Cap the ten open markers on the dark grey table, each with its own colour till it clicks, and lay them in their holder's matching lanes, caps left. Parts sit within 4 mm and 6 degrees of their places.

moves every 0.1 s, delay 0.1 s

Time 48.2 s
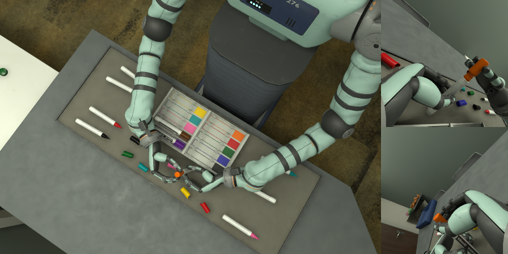C579 R494736263588480456462528412011t512527604i517551605m503551605e479732375 L502754265417511555549466580011t513473604i518450606m503449605e612735299

R502504502500500501500
hold
hold
hold
hold
R501499501t501509498i500495499m500497499
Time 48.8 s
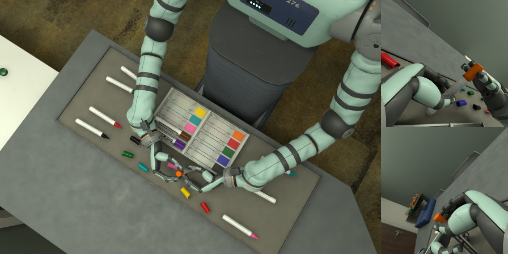C579 R495739263588481456462528412011t512527604i517551605m503551605e481733375 L502754265417511555549466580011t513473605i518450606m503449605e612735299

R501500501t500503500i500498500m500499500
Rt500499500i500501500m500501500
Rt500499500m500501500
R499494500504498503500t500498500i500502500m500502500
R498488498508496507500t500498500i500503500m500503500
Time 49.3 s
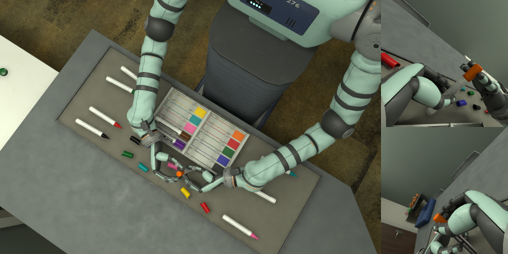C579 R495739263588481456462528412014t512525605i517552605m503552605e481733375 L502754265417511555549466580011t513473605i518450606m503449605e612735299

R496485497510495509500t500494499i500506500m500506500
R495486496511495509500t500494500i500506500m500507500
R495491492508496506500i500505500
R495497489505498504500t501497500i501503500
R497502491
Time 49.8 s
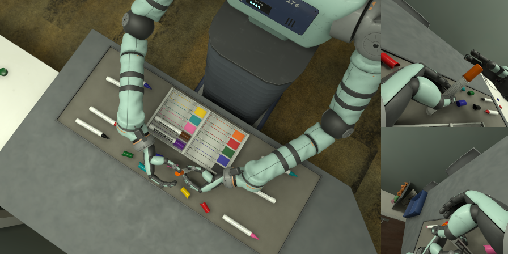C579 R492734260592500462464538415028t512519605i517559605m503560605e467723371 L501754265417511555549466580011t513473605i518450606m503449605e612735299

R499504495
R501505498
R503506501
R503510502
R504512502
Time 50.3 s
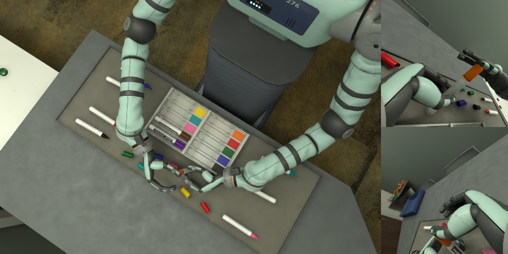C579 R492738258592502462464539415030t515517605i518560605m503561605e468722368 L502754265417511555549466580011t513473605i518450606m503449605e612735299

R504510502t495501500
R503507502t491502500
R502505502t487503500
Rt485504499
Rt483505499
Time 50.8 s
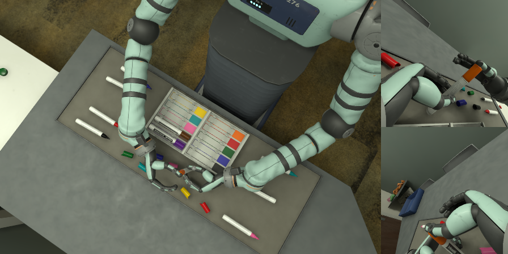C579 R493741258592502462464540415033t524515605i518560605m503561605e470723367 L502754265417511555549466580011t513473604i518450606m503449605e612735299

Rt481505499
Rt479506499
Rt478507498
R501501501t477508498
R497488499t475508497
R493475497t476508497
R489475501499499502500t480508496 Lt501489497i500510496m500504498
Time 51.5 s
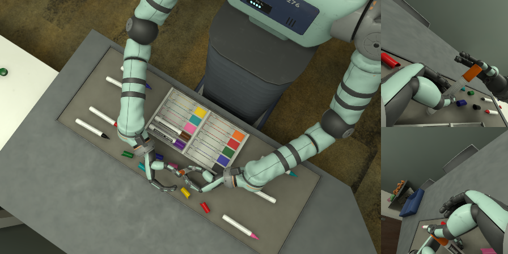C579 R492738258592502462464540416031t515517605i518560605m503561605e469722367 L502754265417511555549466580011t513473604i518450606m503449605e611735299

R487481508499498503500t493504498 L501498501
R483485515500497507500t509497502 L501495502500501500500
R479488520500496510500t515495503 L502491502499502501500
R476492522500495511500t513495502 L504487505492505502500
R476496522499494511500t507497501 L507485509484509503500
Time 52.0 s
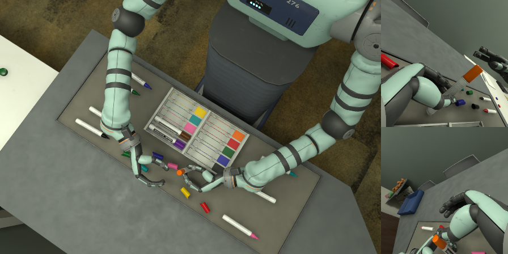C579 R485730261593510465464537414026t502522603i518560605m503561605e459716372 L502753266418511556550466580011t513474605i519451606m503450605e612735298

R476498522499494511500 L510485512473514507500
R477500521499494512500 L511487514463518511500
R477502522498493512500 L512489516460522513500
R477503522498493512500 L513492517460526514500
R478504522499495512500 L512494518462529515500
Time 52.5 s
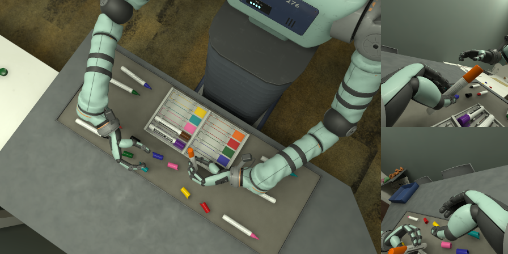C579 R471730274592530474466528410030t512518604i518560605m503561605e452712379 L506747272431531565570511570011t513474605i519451606m503450605e614736301

R479505522499496513500 L512495518464530515500
R479505521499497514500 L513496517465531515500
R479506522500498515500 L514497518467532514500t502487496i499508497
R479507522501499516500 L514498518469533513500
R480507522502501518500 L513499519470533512500
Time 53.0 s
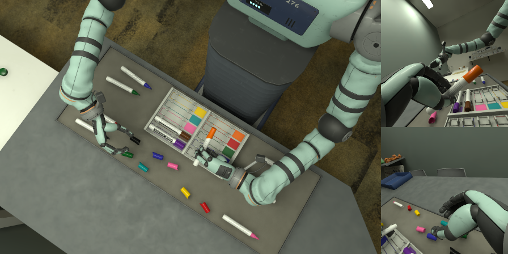C579 R457734287582554481467517407030t512518604i518560605m503561605e448708388 L515746282456564563577563490011t513474605i519451605m503450605e608732295

R481508522503502519500 L513500519472532510500
R481508521504502519500 L513501519473532508500
R481509521505503520500 L513502518475531506500
R482509521505504521500 L513503518477531504500
R483511521506505521500 L513504518479532501500
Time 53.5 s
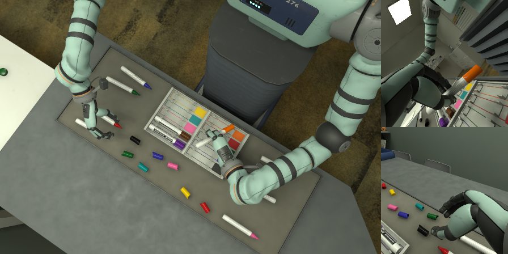C579 R445741299557581483459509409030t512518604i518560605m503561605e443703400 L522748291473586543537550422011t513474605i519451606m503450605e603726287

R483512520507505521500 L513505518481532499500
R484514519508504521500 L513507517483532497500
R485514518508504521500 L511508516485533494500e476484491
R487514515508503519500 L509509513488534492500
R490514512507502517500 L506510510491532492500
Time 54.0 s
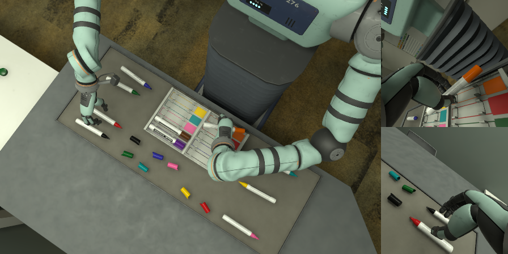C579 R434749310519598492449503414030t512518604i518560605m503561605e442699408 L529752300494598521481520404011t513474605i519451606m503450605e595718281

R495512507505502512500 L504508506494523493500e473480493
R499507503503501507500 L503505503497513495500e483485495
R502502501502500503500 L502501501499506498500
hold
hold
